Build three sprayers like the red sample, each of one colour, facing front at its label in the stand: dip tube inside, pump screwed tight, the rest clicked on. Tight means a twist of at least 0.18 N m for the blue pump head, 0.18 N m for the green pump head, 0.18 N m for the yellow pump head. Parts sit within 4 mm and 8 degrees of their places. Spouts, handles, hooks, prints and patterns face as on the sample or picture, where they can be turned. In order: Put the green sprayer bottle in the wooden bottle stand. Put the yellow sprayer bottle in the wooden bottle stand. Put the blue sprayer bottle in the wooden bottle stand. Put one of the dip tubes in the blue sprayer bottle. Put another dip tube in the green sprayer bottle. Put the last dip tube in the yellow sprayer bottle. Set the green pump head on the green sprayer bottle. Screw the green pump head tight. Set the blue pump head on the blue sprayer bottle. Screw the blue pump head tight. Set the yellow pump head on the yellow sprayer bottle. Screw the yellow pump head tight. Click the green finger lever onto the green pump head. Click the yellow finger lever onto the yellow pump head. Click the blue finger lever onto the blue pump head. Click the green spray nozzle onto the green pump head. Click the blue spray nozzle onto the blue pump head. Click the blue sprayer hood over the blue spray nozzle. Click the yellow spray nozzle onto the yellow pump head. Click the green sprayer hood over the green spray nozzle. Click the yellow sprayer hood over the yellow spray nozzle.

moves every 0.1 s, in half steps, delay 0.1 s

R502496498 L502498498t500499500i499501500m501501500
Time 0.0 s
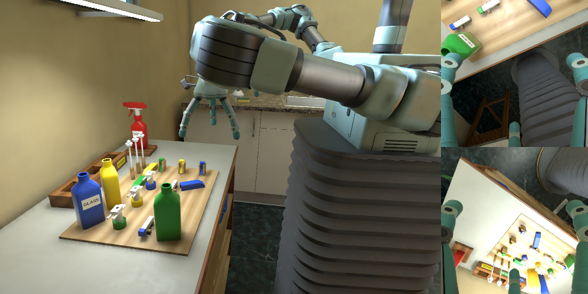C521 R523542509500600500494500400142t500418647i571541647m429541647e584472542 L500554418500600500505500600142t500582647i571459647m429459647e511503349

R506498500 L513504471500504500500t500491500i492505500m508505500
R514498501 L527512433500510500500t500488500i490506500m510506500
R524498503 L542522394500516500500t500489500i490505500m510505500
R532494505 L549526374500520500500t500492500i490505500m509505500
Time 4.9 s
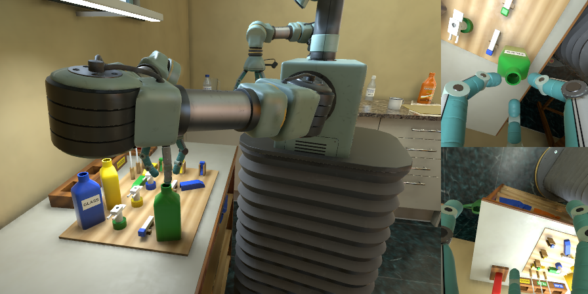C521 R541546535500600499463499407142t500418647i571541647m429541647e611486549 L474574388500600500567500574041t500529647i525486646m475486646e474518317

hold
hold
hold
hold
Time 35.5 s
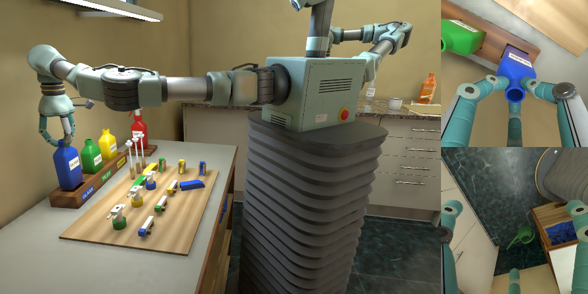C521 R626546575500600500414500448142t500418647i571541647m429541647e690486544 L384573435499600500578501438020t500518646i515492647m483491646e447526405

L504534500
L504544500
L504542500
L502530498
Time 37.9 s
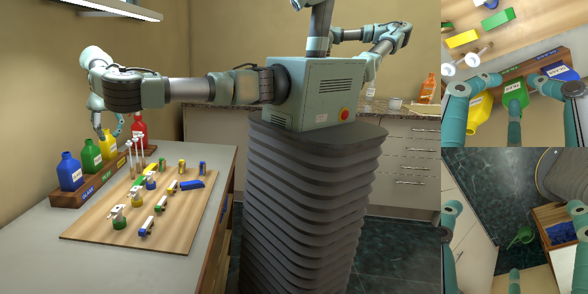C521 R626546575500600500414500448142t500418647i571541647m429541647e690486544 L412573459499600500487500401039t500528646i524486647m476486647e449526400

L559500547500558498500
L536498528500536498500
L518498512
hold
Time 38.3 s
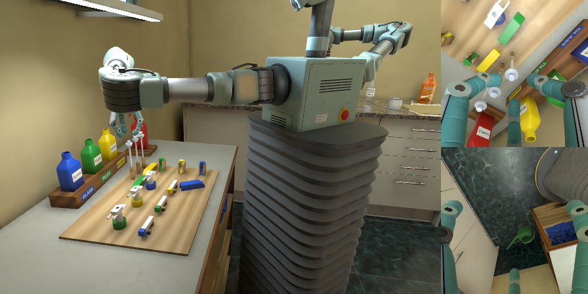C521 R626546575500600500414500448142t500418647i571541647m429541647e690486544 L422574467500600500453499412039t500528646i524486647m476486647e448527403

hold
hold
L500518498
L498538498502500500500
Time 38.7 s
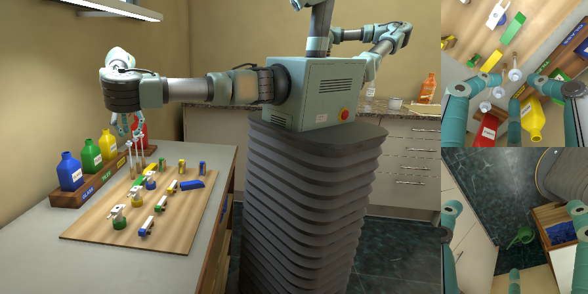C521 R626546575500600500414500448142t500418647i571541647m429541647e690486544 L423574467500600500452500412039t500528646i524486647m476486647e448527403

L498544498
L500532498
L502516498
L502504498500500500500
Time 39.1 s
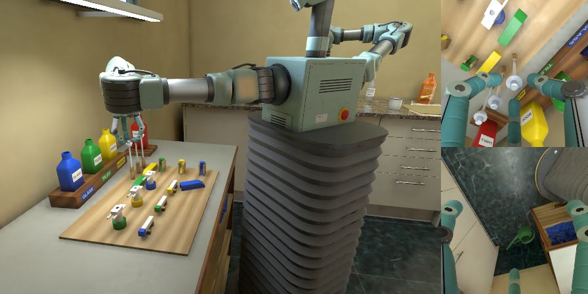C521 R626546575500600500414500448142t500418647i571541647m429541647e690486544 L422581467500600500452500412039t500528646i524486647m476486647e448528402

hold
hold
Lt500496500i496503500m504502500
Li495503500m504503500
Lt500496500i495503500m504503500
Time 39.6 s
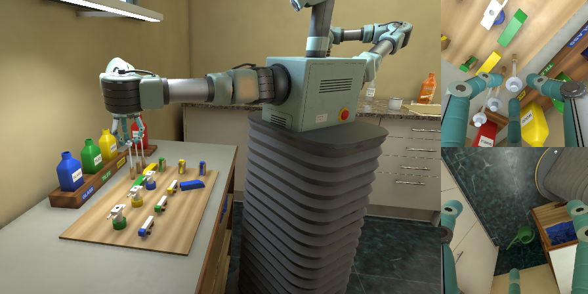C521 R626546575500600500414500448142t500418647i571541647m429541647e690486544 L422582467500600500452500412035t500526646i522487647m478487647e448528402

Lt500496501i495503500m504503500
Lt500496501i495503500m505503500
Lt500495500i495503500m505503500
Lt500494500i494503500m505503500
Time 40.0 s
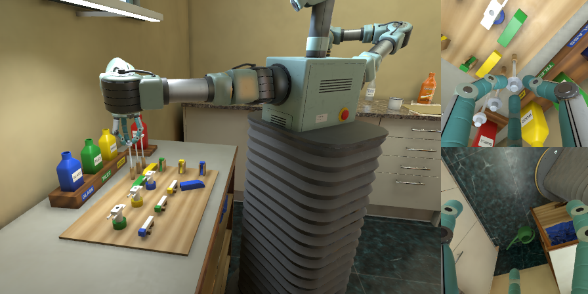C521 R626546575500600500414500448142t500418647i571541647m429541647e690486544 L422582467500600500452500412023t500521647i516491647m483490647e448528402

Lt500494500i494503500m505503500
Lt500494500i494503500m505503500
Lt500494499i494503499m505503499
Li498501499m501500499
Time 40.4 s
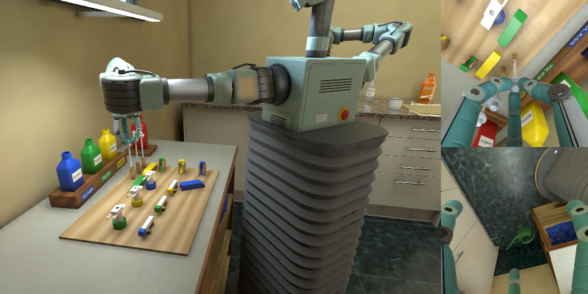C521 R626546575500600500414500448142t500418647i571541647m429541647e690486544 L422582467500600500452500412010t500514647i511494648m488493647e448528402

Lt500495498i493504496m506503497
Lt500492495i488507492m511507493
Lt500489494i484510490m515509491
L502494498
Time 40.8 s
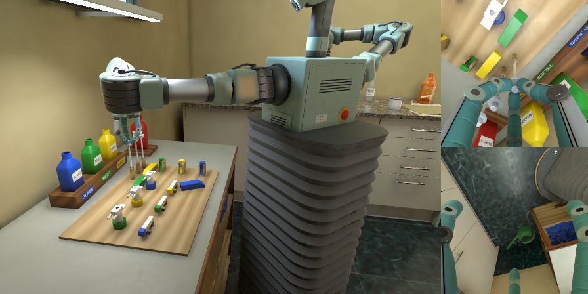C521 R626546575500600500414500448142t500418647i571541647m429541647e690486544 L422582467500600500452501412008t500512646i510494647m489494646e448528402

L502466498
L500434498m513507493
L500410498500500502500
L500406492500504504500
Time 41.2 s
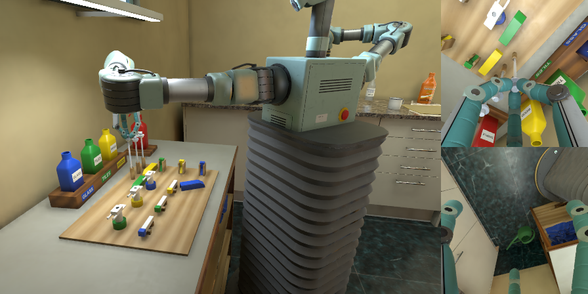C521 R626546575500600500414500448142t500418647i571541647m429541647e690486544 L422574467500600500452501412007t500512646i510494647m490494646e448527402

L494416468500514516500
L485428440502524528500
L479444418500530538500
L477452410500534542500e545496417
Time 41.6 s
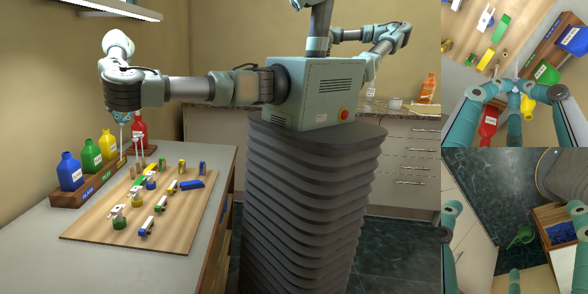C521 R626546575500600500414500448142t500418647i571541647m429541647e690486544 L419559460489599502444495418006t500512646i509495647m490494646e450525399

L477460410497534544500e551504417
L475462412495534544500
L475462414492532542500
L477462416490530540500i487507491
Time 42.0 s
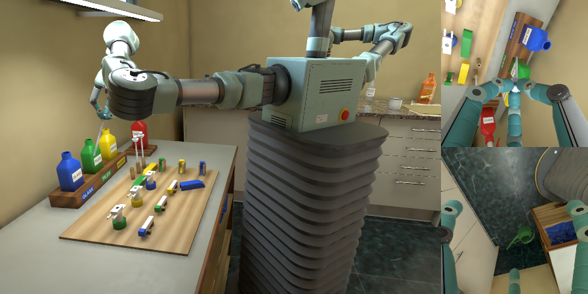C521 R626546574500600500414499448142t500418647i571541647m429541647e690486544 L414552443462592506431476432006t500512646i509495647m490494646e460525383

L481468430490524536500
L487474446492518528500
L494486470496510516500
L498492488498504506500i487507492m512508492
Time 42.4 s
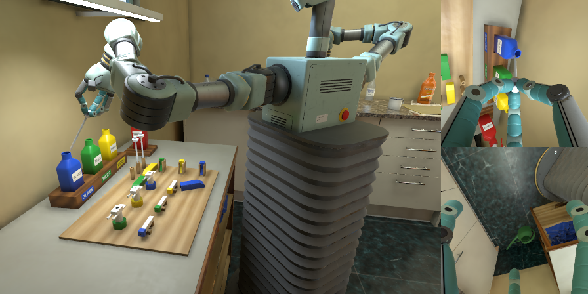C521 R626546574500600500414500448142t500418647i571541647m429541647e690486544 L410546431444582508429457445006t500512646i509495646m490494646e471526371

hold
hold
L502498498
L500502498
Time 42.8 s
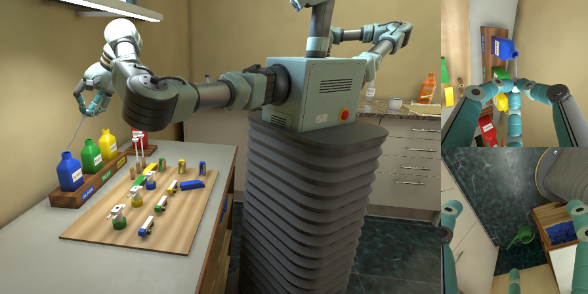C521 R626546575500600500414500448142t500418647i571541647m429541647e690486544 L409546431443582508429456445006t500512646i509495646m490494646e472527369

L494512498500500496500
L482520500500500492500
L470524502498500488500
L456520507496500480500
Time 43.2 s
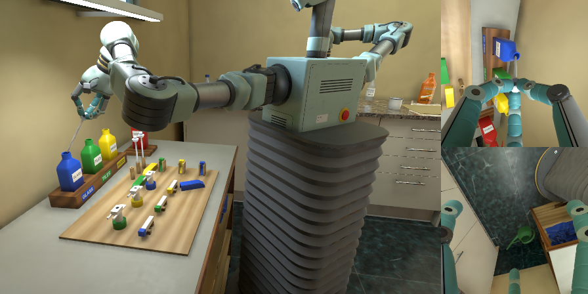C521 R626546574499600500414499448142t500418647i571541647m429541647e690486544 L406549431447584508427459446006t500512646i509495646m490494646e471527371

L444516507496500470500
L436514509496500464500
L436514509494500462500
L442518509494500460500
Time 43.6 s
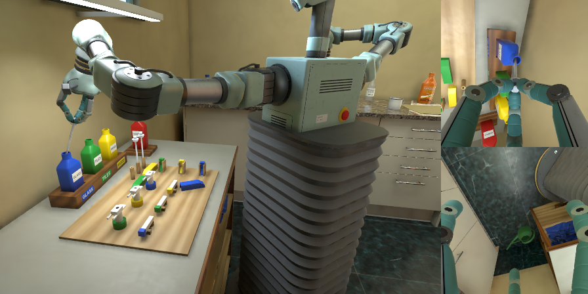C521 R626546575500600500414500448142t500418647i571541647m429541647e690486544 L395553432467594505419474447006t500512646i509495646m490494646e460523383

L446526507494500460500t500489494i488508493m512509492
L452542507494500460500
L456562507494500460500
L468578504496500468500
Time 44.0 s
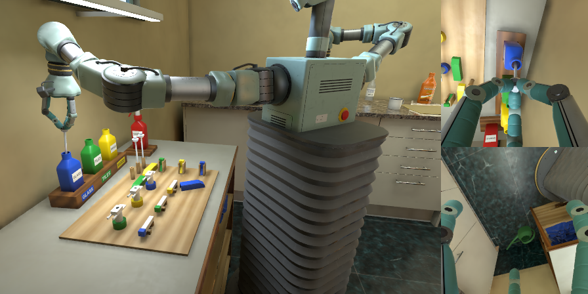C521 R626546575500600500414500448142t500418647i571541647m429541647e690486544 L387560434490599501415492448006t500512646i509495646m490495646e451524397

L482584500498500482500e481516546
L496576496498500494500e494514510
L502554496e502510494
L504530498e502508496
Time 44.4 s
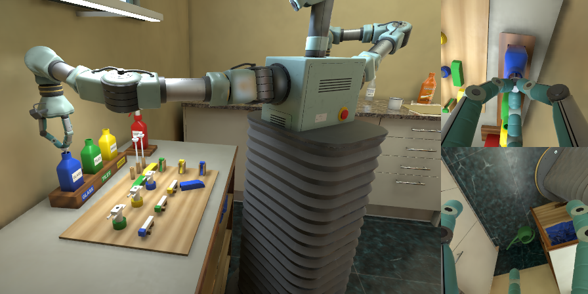C521 R626546575500600500414500448142t500418647i571541647m429541647e690486544 L383576434502600499415502448006t500512646i509495646m490495646e446528407

L502510500e498504500
Le498502504
L502498500
hold
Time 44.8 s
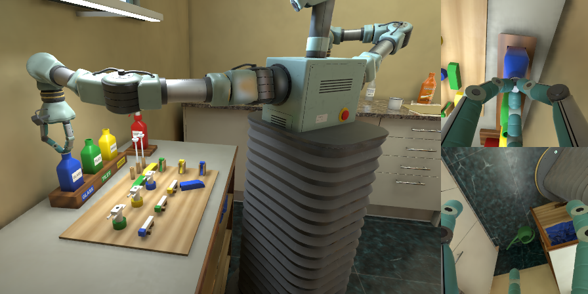C521 R626546575500600500414499448142t500418647i571541647m429541647e690486544 L383578434502600500415501448006t500512646i509495646m490495646e446528407

Lt500491496i491505496m509507495
L502496498t500497499i497502499m503502499
L502494498t500501500i501500500m499500500
Lt500502500i502499500m498499500
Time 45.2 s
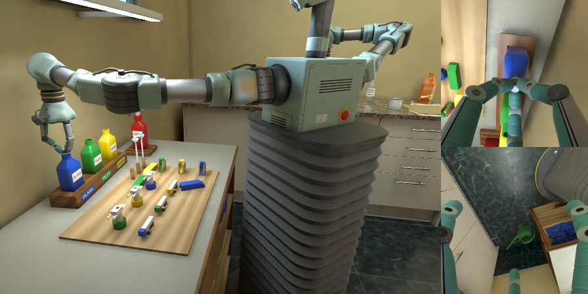C521 R626546575500600500414500448142t500418647i571541647m429541647e690486544 L383578434502600500415501448009t500513647i510495647m489494647e446528407

L504488502500498500500t500503499i503499499m498498499
L514464512500496500500t500504499i503498499m497498499
L530442528500490500500t500505500i506496500m495497500
L557452557500480502500
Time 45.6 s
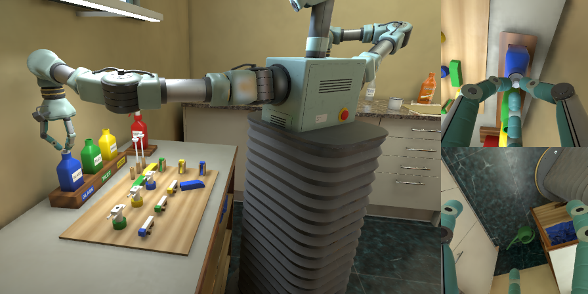C521 R626546575500600500414500448142t500418647i571541647m429541647e690486544 L385573437502600500416501445017t500518646i513493646m485492646e446527406

L581480585500472502500
L595502601500466500500
L599508607500464500500i501499500
L599508607502464500500
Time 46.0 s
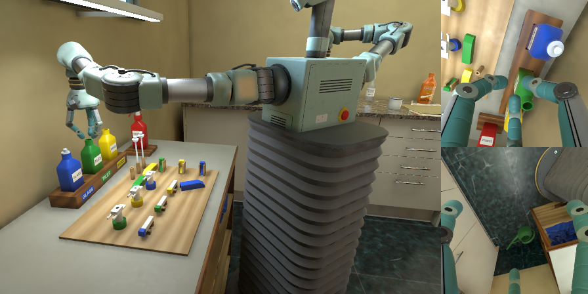C521 R626546574500600500414500448142t500418647i571541647m429541647e690486544 L399571451501600499427500432023t500520647i517490647m483490646e447527404

L597510605502466500500
L593508599502466500500
L585506591502468500500
L567504571502476500500
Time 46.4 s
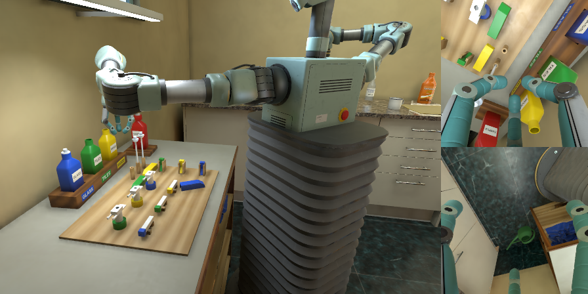C521 R626546575500600500414500448142t500418647i571541647m429541647e690486544 L416573471500600500444500417024t500520647i517490647m483490646e446529408

L547502547500484498500
L524500522500490498500e494500518
L510498508
hold
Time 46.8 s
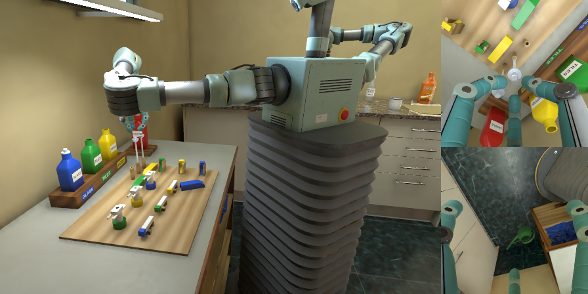C521 R626546575500600500414500448142t500418647i571541647m429541647e690486544 L424574480500600500453500412024t500520647i517490647m483490646e444531414

hold
hold
L502520498
L500538498
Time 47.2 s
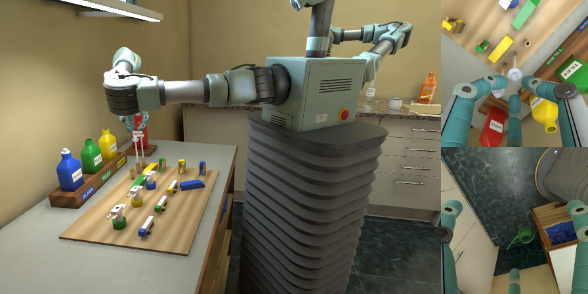C521 R626546575500600500414499448142t500418647i571541647m429541647e690486544 L424575480500600500453500412024t500520647i517490647m483490646e444531414

L500544498
L500532498
L502518498
hold
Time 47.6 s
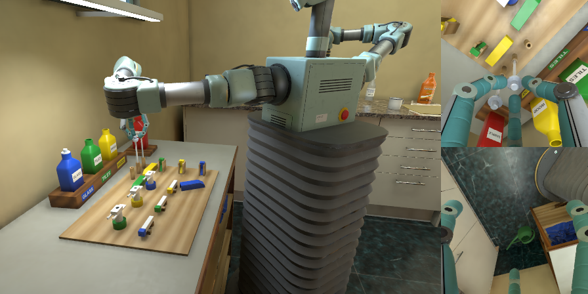C521 R626546575500600500414500448142t500418647i571541647m429541647e690486544 L424582480501600500453500412024t500520647i517490647m483490646e444533413

hold
hold
Lt500495500i496503500m504502500
hold
Lt500495500i496503500m504502500
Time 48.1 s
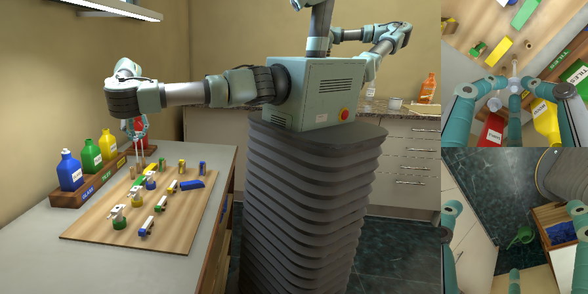C521 R626546575500600500414500448142t500418647i571541647m429541647e690486544 L424582480500600500453500412020t500517647i516491647m484491646e444533413

Lt500495500i495503500m504502500
Lt500495500i495502500m504502500
Lt500495500i495503500m504502500
Lt500498499i497501499m503501499
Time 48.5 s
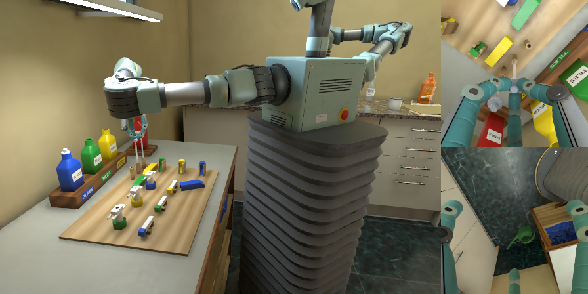C521 R626546575500600500414500448142t500418647i571541647m429541647e690486544 L424582480500600500453500412010t500512647i511494647m488493647e444533413

Lt500494496i492504495m508505495
Lt500491494i487507491m513508492
Lt500489494i485508490m514509491
L502482498i485508491
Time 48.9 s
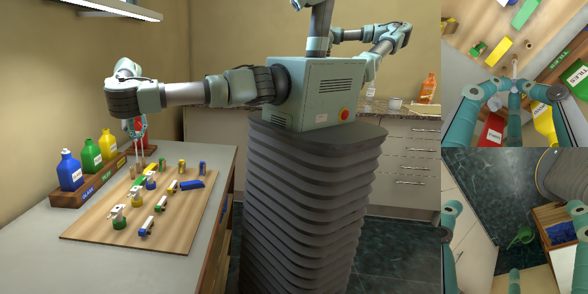C521 R626546575500600500414500448142t500418647i571541647m429541647e690486544 L424582480500600500453500412009t500511646i511494647m488493647e444533413

L502452498
L502424498500500502500
L502410496500502502500
L498412490500508510500
